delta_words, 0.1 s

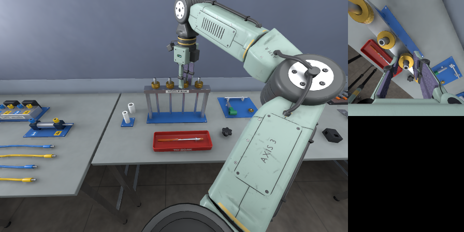R 45 298 520, 0 100 0, 62 0 79, 33. Camera 510, 0 69 72, 100 0 0

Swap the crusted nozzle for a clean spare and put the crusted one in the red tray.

R right 1 up 1 cw 1 close 33
